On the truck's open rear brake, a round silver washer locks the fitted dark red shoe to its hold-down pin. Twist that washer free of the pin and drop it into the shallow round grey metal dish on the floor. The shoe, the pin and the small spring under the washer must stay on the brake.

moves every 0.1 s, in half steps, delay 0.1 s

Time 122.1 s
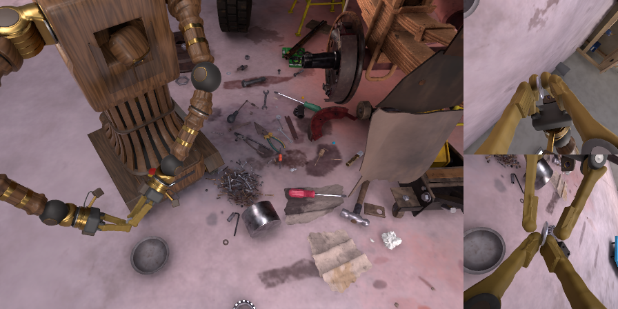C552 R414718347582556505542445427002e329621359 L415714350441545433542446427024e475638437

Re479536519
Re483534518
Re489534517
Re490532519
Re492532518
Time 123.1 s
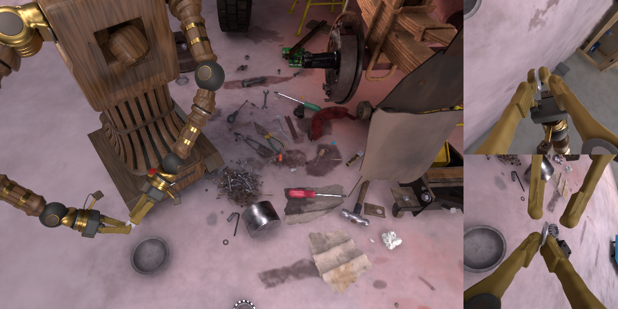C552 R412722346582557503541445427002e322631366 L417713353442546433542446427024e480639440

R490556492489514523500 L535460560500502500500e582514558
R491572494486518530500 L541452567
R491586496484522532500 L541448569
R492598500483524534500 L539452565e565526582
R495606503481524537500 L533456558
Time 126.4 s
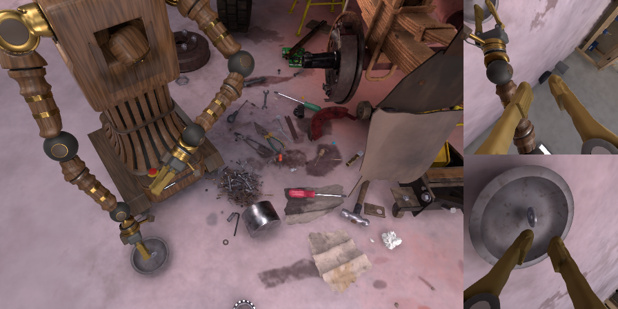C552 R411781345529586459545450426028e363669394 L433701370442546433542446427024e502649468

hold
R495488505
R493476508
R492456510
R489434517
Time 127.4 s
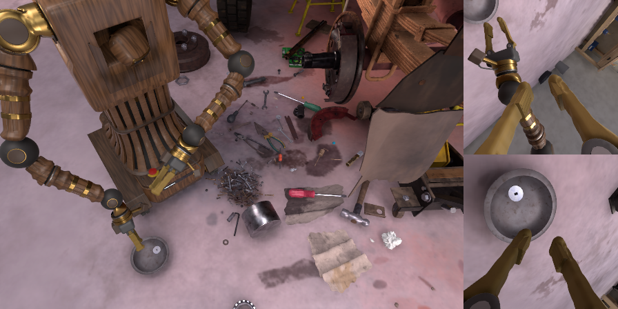C552 R408760350529586458545450426028e339658381 L433701370442546433542446427024e502649468

R492454512
R495474507
hold
R498494502
hold
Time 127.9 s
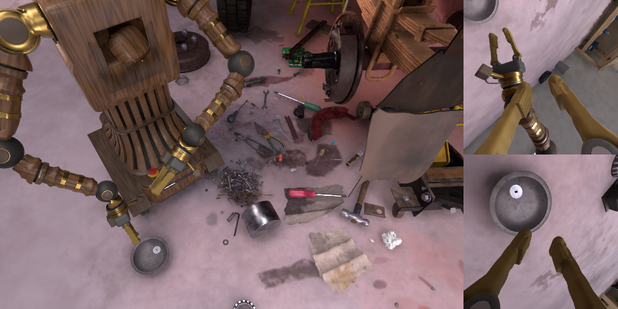C552 R407755351529586459545450426028e335655378 L433701370442546433542446427024e502649468

hold
hold
hold
hold
hold
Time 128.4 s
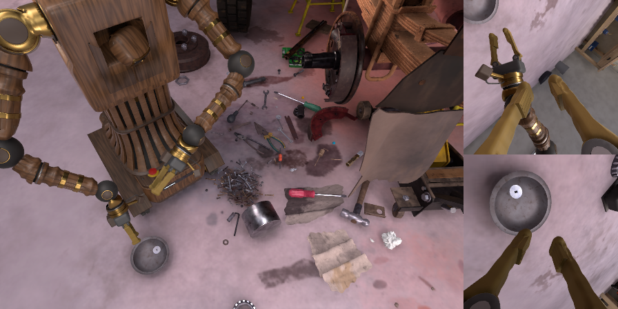C552 R407754351529586459545450426028e335655378 L433701370442546433542446427024e502649468

hold
hold
hold
hold
hold
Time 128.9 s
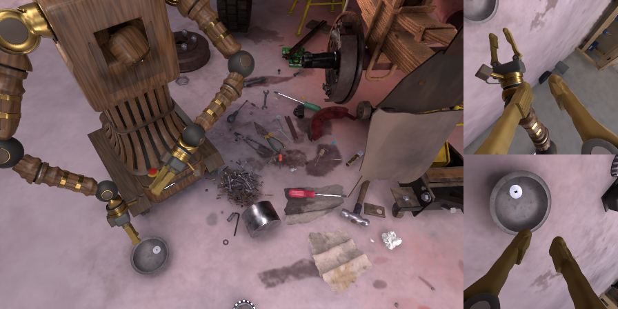C552 R407754351529586459545450426028e335655378 L433701370442546433542446427024e502649468

done
